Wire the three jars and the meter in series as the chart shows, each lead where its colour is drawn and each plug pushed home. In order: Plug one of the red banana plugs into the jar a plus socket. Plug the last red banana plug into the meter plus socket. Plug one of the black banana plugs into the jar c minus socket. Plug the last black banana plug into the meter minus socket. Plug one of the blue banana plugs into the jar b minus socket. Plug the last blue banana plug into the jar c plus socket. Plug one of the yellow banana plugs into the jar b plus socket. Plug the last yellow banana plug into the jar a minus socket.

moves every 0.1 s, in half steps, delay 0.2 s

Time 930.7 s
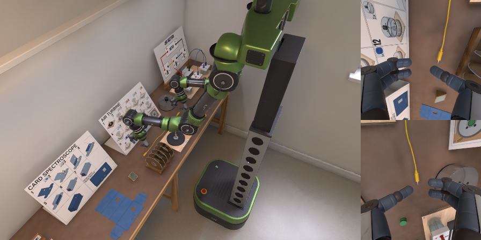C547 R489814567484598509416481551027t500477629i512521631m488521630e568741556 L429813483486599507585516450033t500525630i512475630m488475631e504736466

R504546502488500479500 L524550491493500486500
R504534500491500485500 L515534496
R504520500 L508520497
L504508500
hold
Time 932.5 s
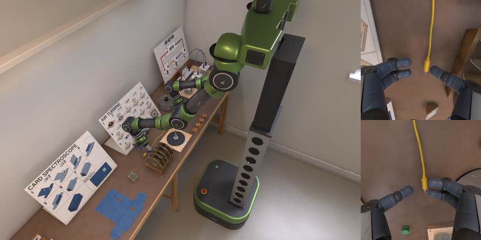C547 R490824567497600502414497552026t500478629i512521630m488521630e556735560 L433824482497600502586503450035t500526630i512474630m488475631e495731469

R499530502t500503499i500497499m500498499 L504526500
R502526501t500499501i500500501m500500501 L505524498
R504524500 L508524497
R504516500
Ri500501500 L504508500
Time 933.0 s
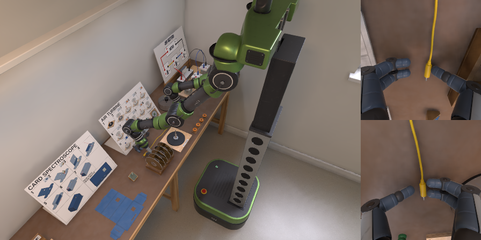C547 R489830567497600502414496551022t500480628i512519631m488519631e551733561 L433830481497600502586503450036t500527629i512473631m488474631e491728470

Lt500501501
hold
Rt500498503 Lt500502502
Lt500503502
R500506500t500497504
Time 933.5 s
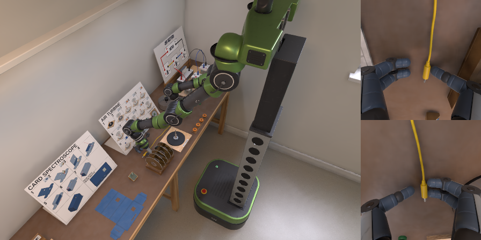C547 R489830567497600502414497551022t500480628i512520631m488520631e550732561 L433830481498600501586503450035t500526628i512473631m488474631e489726470

R496506500 Lt500503503
hold
Lt500504503
R496508498t500504502i500495500m500495500 Lt500497502i500505500m500505500
Rt500504501 Lt500496501
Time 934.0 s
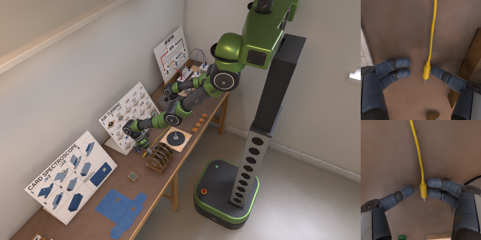C547 R489830567497600501414497551024t500479629i512520631m488520631e549732561 L433830481497600501586503450036t500526629i512473631m488474631e489726470

Rt500504501i500495500m500495500 Li500505500m500505500
Rt500504501i500495500m500494500 Lt500496501i500505500m500505500
Ri500495500m500495500 Lt500496501i500505500m500505500
Rt500503502i500495500m500494500 Lt500496501i500505500m500505500
Rt500501502i500495500m500497500 Lt500496501i500505500m500505500
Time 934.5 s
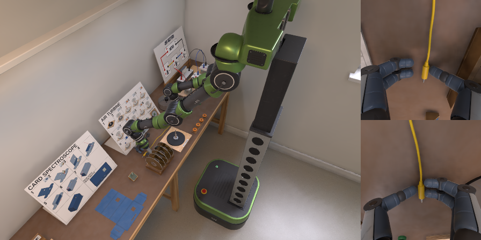C547 R489830567497600501414497551009t500486628i512513631m488512631e549731561 L434830481498600501586502450024t500522629i512481630m488481631e489726470

Rt500498501i500495499m500500499 Lt500496501i500505500m500505500
Rt500501500i500498499m500497498 Li500505500m500505500
Rt500506498i500496497m500494497 Lt500497501i500505500m500505500
R502506501t500510495i500493495m500491495 Lt500497502i500505500m500505500
Rt500510495m500491495 Lt500497502i500505500m500505500
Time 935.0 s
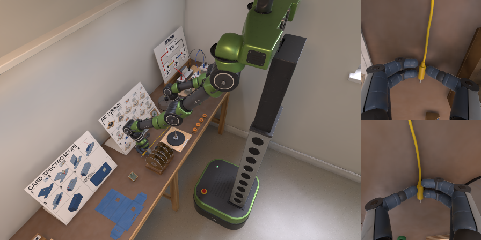C547 R489831567497600502414497551006t500486628i512509631m488510631e549731561 L434830481498600501586503450011t500516628i512488631m488488631e489726470

Ri500493496 Lt500502502i500505500m500500499
Lt500501501i500500499m500501499
Lt500497499i500502498m500504498
Lt500493497i500505497m500507497
Lt500490495i500507496m500509496
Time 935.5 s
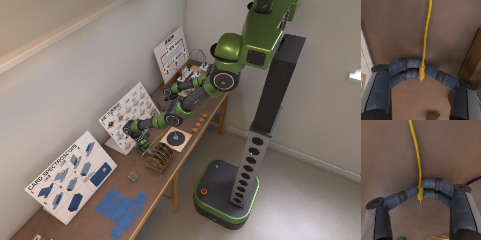C547 R488831567497600502414496551004t500488627i512509630m488509630e549732561 L433830481497600502586503450007t500515628i512491630m488490631e489726470

Li500507496m500508496
R503498499 L503496499
R505484498 L501484498
R503464493501500498500 L499464502
R500438489 L500440511
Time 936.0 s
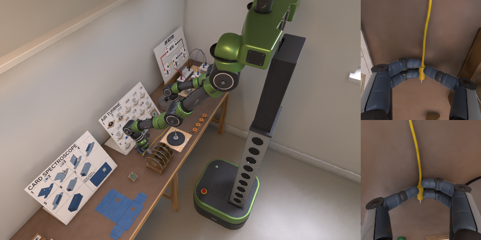C547 R488830567497600502414496551004t500488627i512509630m488509630e550732561 L433830481497600502586503450004t500513627i512492630m488491630e490727470

R501438487 L501436513
R503456493 L504456511500502500500
R502480496
hold
hold
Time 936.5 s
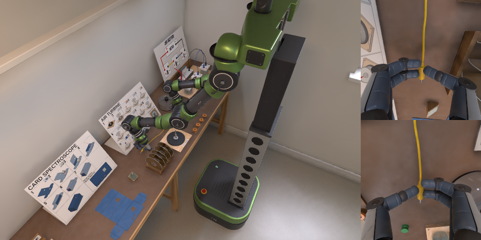C547 R488821565497600502414497551004t500488627i512509630m488509630e555735559 L433821483497600502586503449004t500513627i512492630m488491630e496731469

hold
hold
R504498500
hold
hold
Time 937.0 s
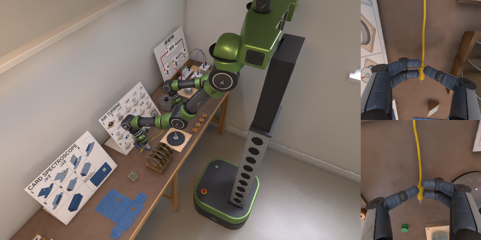C547 R488821565498600502414497551004t500488627i512509630m488509630e555735559 L433821483497600502586503449004t500513627i512492630m488491630e496731469

L502498501
hold
hold
hold
hold
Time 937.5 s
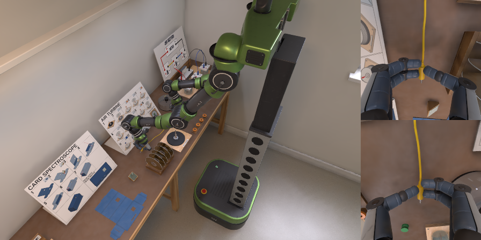C547 R488821565498600502414497551004t500488627i512509630m488509630e555735559 L433821483497600502586503449004t500513627i512492630m488491630e496731469

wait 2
R502496501502502510500 L502492501506498516500
R502492501503502519500 L501486503510496531500
R504486500504504526500 L504480502516496542500
R504480500505504528500 L504472502517494545500
R504478500506506531500 L503466503519494546500
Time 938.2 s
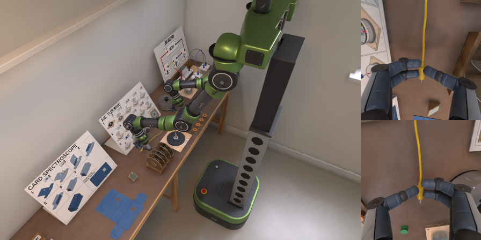C547 R488820565490599503415489552004t500488627i512509630m488509630e561738558 L432819484484599506585517451004t500513627i512492630m488491631e506737466

R502476501507506534500 L499460506519492546500
R502472501507508534500 L499456508521490545500
R502468501507510534500 L499450508521490545500
R503466499505510533500 L499446506524488544500
R503464499505510533500 L499444508525488542500
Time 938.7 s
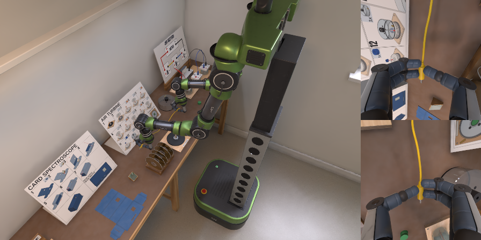C547 R487814566465593510424466555004t500488627i512509630m488509630e576743555 L431810485450585519576553462004t500513627i512492630m488491631e527744460

R503460499505510533500 L500442509528486541500
R503458499503512532500 L502440514528486541500
R503458499503512532500 L507440519528486539500
R502460501502510529500 L512444523531486538500
R502464501501510527500 L517452525533486534500
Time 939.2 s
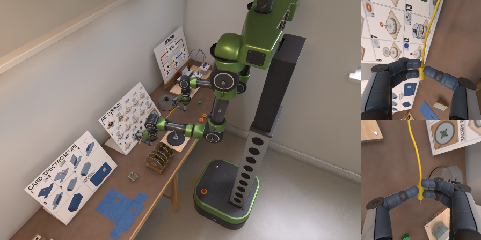C547 R487806566446583516439449560004t500488627i512509630m488509630e590745553 L430797488426562527560578482004t500513627i512492630m488491631e543746455

R502466501502510525500 L521460527536484532500
R504466502500510524500 L525468531538484528500
R505466504500512524500 L530476535539484526500
R507466508498516528500 L534482537540486523500
R509468509499520532500 L536490536540486518500
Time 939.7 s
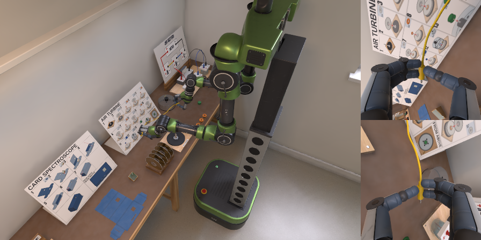C547 R487799566435573520452439563004t500488627i512509630m488509630e600746551 L434790494413540530544590507004t500513627i512492630m488491631e557745451

R510470511497524536500 L537494534539488515500
R512474512496526538500 L537498534536488512500
R513476515493530539500 L535498533536488512500
R514480517493530539500 L535500533537488510500
R515482520492532538500 L535502533538488508500
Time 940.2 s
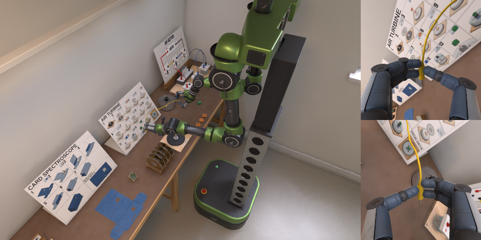C547 R488792569423554533483432572004t500488627i512509630m488509630e612745549 L441788503406520529531587538004t500513627i512492630m488491631e565743446

R519484522492532538500 L537500534539490507500
R520486524490532537500 L536500536539490507500
R520490524490532537500 L538500537540490505500
R522494525488532536500 L538500537540490503500
R522496525488532536500 L538500537540490503500
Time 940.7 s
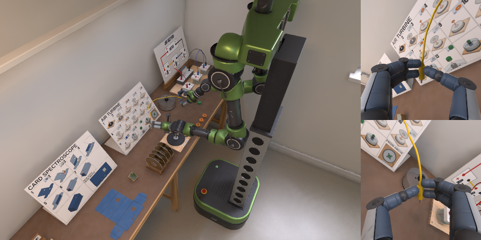C547 R491789574420538547514437576004t500488627i512509630m488509630e622742547 L448788509404509526524576561004t500513627i512492630m488491631e567742441

R521500527488532536500 L538502537541490501500
R521500527489530539500 L539500540541490501500
R521502527489530539500 L539500540542490499500
R521502527489530539500 L539500540542490499500
R518500523490526533500 L536500536538492499500
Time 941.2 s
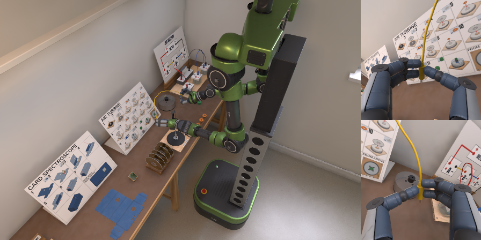C547 R496789581425520563550453573004t500488627i512509630m488509630e627741548 L456789518402501519517552584004t500513627i512492630m488491631e563742436

R515500520491520529500 L533500530531494499500
R512498517493518525500 L528498526527494499500
R515500520492520527500 L529498528529494498500
R518500523492524532500 L531498534534492498500
R521502527492526536500 L536500538539490496500
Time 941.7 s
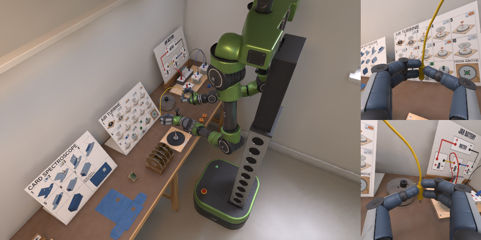C547 R499788585431511572566469568004t500488627i512509630m488509630e627741549 L462789523401499514513533594004t500513627i512492630m488491631e557743436

R521502527491528540500 L538500537540488494500
R516502523491522533500 L533500530533490495500
R509500513 L520500518
hold
R504498500501502503500
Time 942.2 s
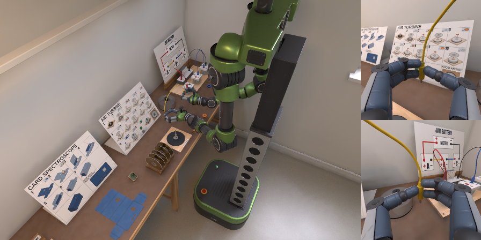C547 R502789590443500582582491557004t500488627i512509630m488509630e622742550 L468789530400500507507508599004t500513627i512492630m488491631e550744439

R503498499
hold
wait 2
L499500497
R498500499
hold
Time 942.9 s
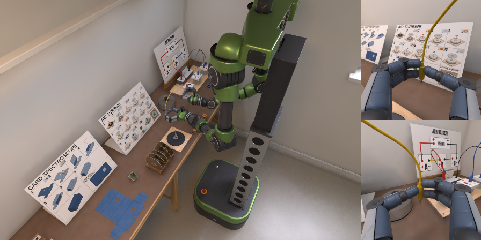C547 R503789590444499583582491556004t500488627i512509630m488509630e622742550 L468789530400500507507508599004t500513627i512492630m488491631e550744439

L501500498
hold
hold
hold
B500497500
B500489500
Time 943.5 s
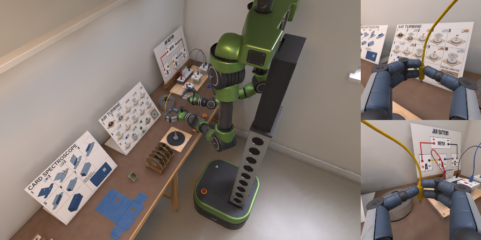C547 R502789590444499583582491556004t500488627i512509630m488509630e622743550 L468789530400500507507508599004t500513627i512492630m488491631e550744439

B500478500
L506498507500500500500 B500468500
B499459500
L506498507 B499450500
R505500502 B499444500
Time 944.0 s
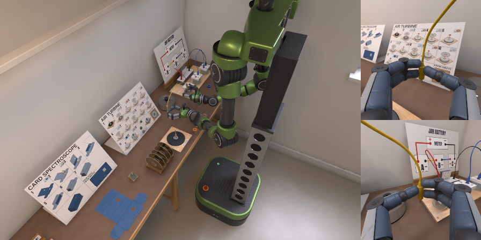C547 R508789601444499583582491556004t500488627i512509630m488509630e628742562 L474789541400500507507507599004t500513627i512492630m488491631e557744451

B499441500
B499439500
B500438500
B500439499
B499442499
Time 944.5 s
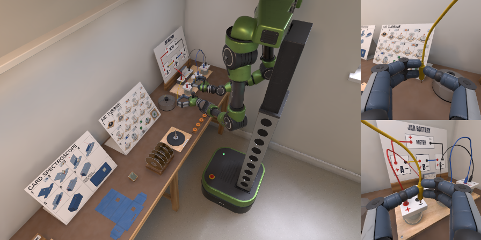C547 R525789630444499583582491556004t500488627i512509630m488509630e645742590 L491789570400500507507508599004t500513627i512492630m488491631e573744479

B499448500
B500455500
B500463500
B499473500
B499484500
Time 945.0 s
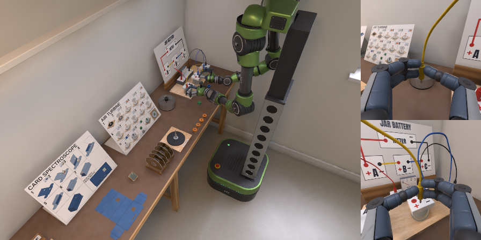C547 R539789654444500583582492556004t500488627i512509630m488509630e658742614 L505789594400500507507508599004t500513627i512492630m488491631e586744503

hold
hold
hold
hold
hold
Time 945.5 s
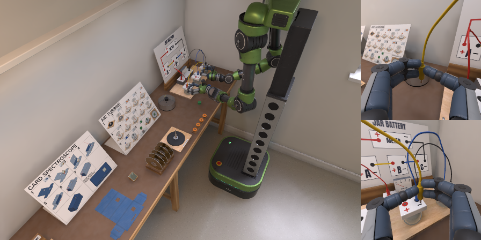C547 R540789656444499583582491556004t500488627i512509630m488509630e660742617 L506789596400500507507507599004t500513627i512492630m488491631e588744506

hold
hold
hold
hold
R502498501 L501500503
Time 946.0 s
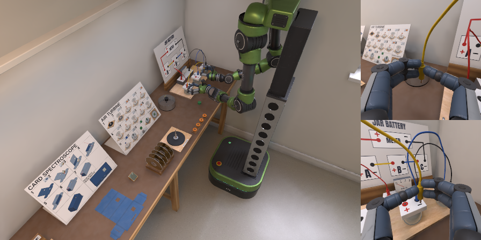C547 R541789657444499583582491556004t500488627i512509630m488509630e660742617 L507789597400500507507508599004t500513627i512492630m488491631e588744506

R504500520 L510500526
R511500540 L519500555
R512502556 L525500575
R514502561 L528500583
R516502562 L529500586500502500500
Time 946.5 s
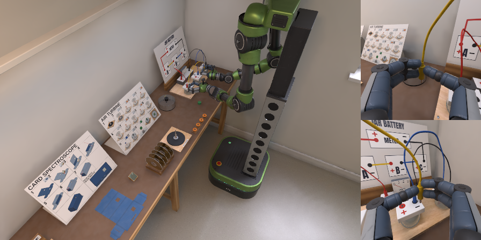C547 R542789663444499583582491556004t500488627i512509630m488509630e660742614 L509789606400499507507507599004t500513627i512492630m488491631e586745511

R516502562 L529500586
R514502561 L528500585
R514502561 L528500585
R514500561 L528500585501502498500
R516502558 L525500581
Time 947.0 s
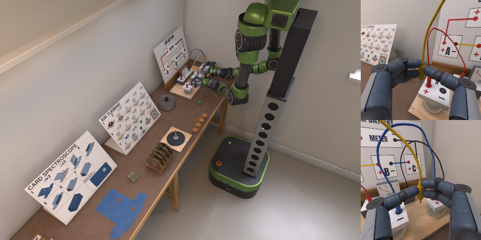C547 R544789675444499583582491556004t500488627i512509630m488509630e657743609 L514790622400499507507507599004t500513627i512492630m488491631e581746526

R512502541 L501506557
L474512532
L462526511
L466534502
L478532499
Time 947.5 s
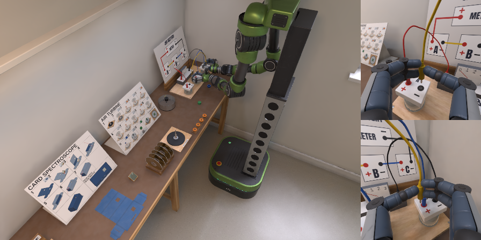C547 R546790683444500583582491556004t500488627i512509630m488509630e654743607 L513792634400500508508507599004t500513627i512492630m488491631e579744539

L490522498
L498514499
R501498498 L501510498
R501498498500498500500
hold
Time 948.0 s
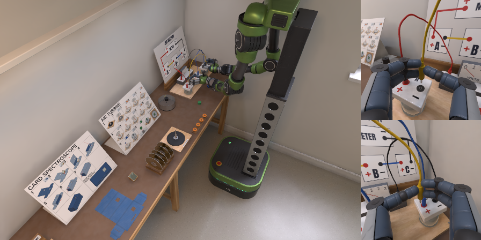C547 R546790683444500583582491556004t500488627i512509630m488509630e654743606 L511797634400500508508507599004t500513627i512492630m488491631e578743544

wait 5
R502498496
L502498496
R502496496
hold
hold
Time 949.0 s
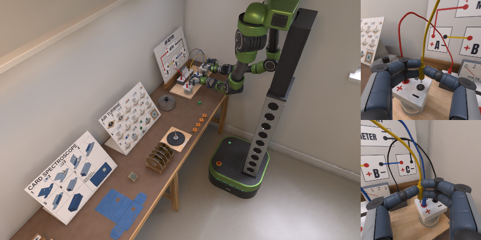C547 R546790683443500582582491557004t500488627i512509630m488509630e654743606 L511797633400500508508507599004t500513627i512492630m488491631e578743544

hold
L501508498
L500516496
L500518496
L500514496
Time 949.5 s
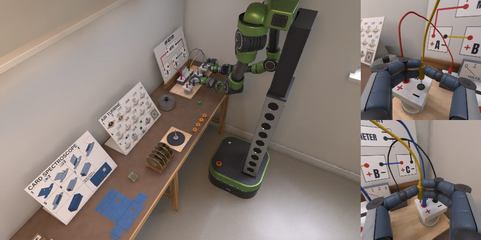C547 R546790683443500582582491557004t500488627i512509630m488509630e654743606 L511798633400500508508507599004t500513627i512492630m488491631e578743545

L501512498
L501510498
L501510498501500498500
L501510498
hold
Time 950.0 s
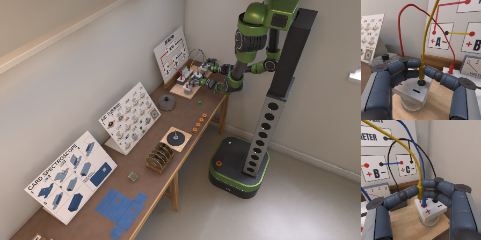C547 R546790683443500582582491557004t500488627i512509630m488509630e654743606 L510801633400500508508507599004t500513627i512492630m488491631e577742548

hold
hold
hold
L501506498
L503512499
L503514499
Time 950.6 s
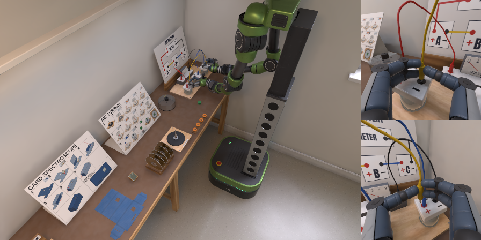C547 R546790683443500582582491557004t500488627i512509630m488509630e654743606 L510802633400501508508507599004t500513627i512492630m488491631e577741549

L503514499
L502518496
R501500498 L502518496
L502514496
L502512496
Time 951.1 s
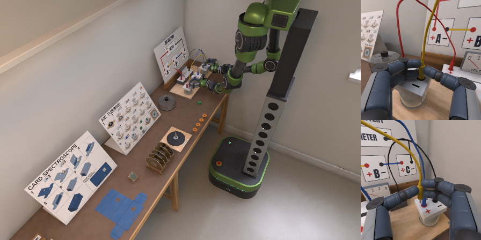C547 R547789683443500582582491557004t500488627i512509630m488509630e654743606 L510804633400500508508507599004t500512627i512492630m488491631e576740554

L502508496
L500502496
L500498496
L502496496
L502494496
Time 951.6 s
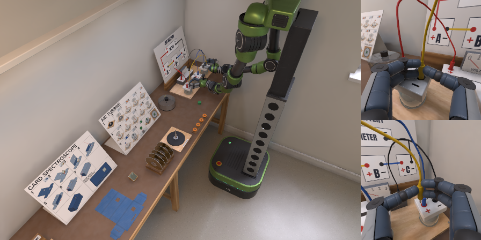C547 R547790683443500582582491557004t500488627i512509630m488509630e654743606 L510804633400501508508507599004t500512627i512492630m488491631e576740553

hold
hold
hold
hold
Lt500494497i500506497m500507496
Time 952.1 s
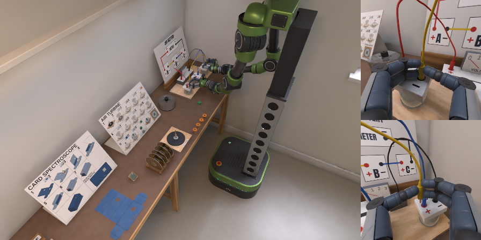C547 R546790683443500582582491557004t500488627i512509630m488509630e654743606 L510804633400501508508507599004t500512627i512492630m488491631e576741552

Lt500500499i500499499m500500498
Lt500506502i500491500m500492499
Lt500508502i500489500m500490499
Lt500508503i500490501m500490500
Lm500495501
Lt500501500
hold
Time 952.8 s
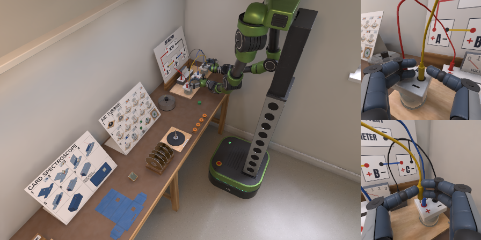C547 R547790683443500582582491557004t500488627i512509630m488509630e654743606 L511804633400501508508507599022t500521629i512481630m488481630e576741552

L517500497
L545500494
L561494481
L559482461500502500500
R494498484501500503500 L540472441500506500500
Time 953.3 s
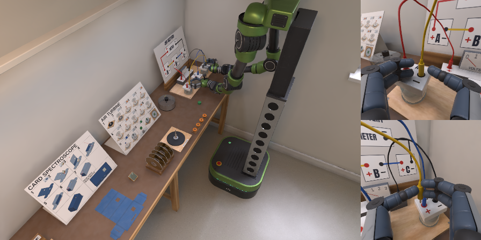C547 R546790683443500582582491557004t500488627i512509630m488509630e654743606 L516804633400501508509507599024t500521629i512480631m488480631e578741549

R481496460501500507500 L513466427500512500500
R468496440502498510500 L491462422501516503500
R462498428503498508500 L480460418501518503500
R461500425504500506500 L475458419501518503500
R461500425 L473458420499518502500
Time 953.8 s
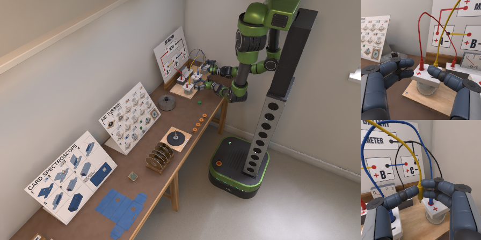C547 R542789675443496582582494557004t500488627i512509630m488509630e654743610 L519797619401501516516507598024t500521629i512480631m488480631e582746523

R461500425500500500500 L479466436499516502500
R461498425499500497500 L488480459
R461498425498500495500 L496490480
R461498425496502489500
R462504448
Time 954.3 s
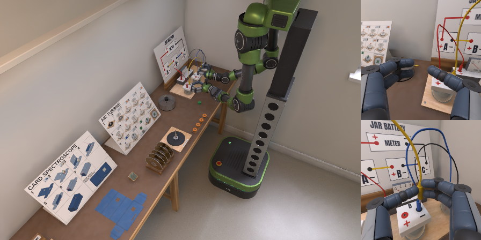C547 R534789660443495582582494557004t500488627i512509630m488509630e652744617 L515792608403501526526507596024t500521629i512480631m488480631e587744507

R463510485497500492500
R468520516
R474530528
R483534523
R492528514
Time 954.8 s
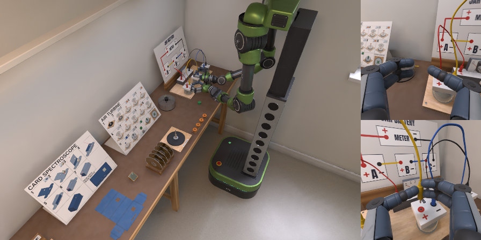C547 R526792657443499582582491556004t500488627i512509630m488509630e645745618 L514791607403500526526507596024t500521629i512480631m488480631e587744507

R499518506
R502512501
hold
hold
hold
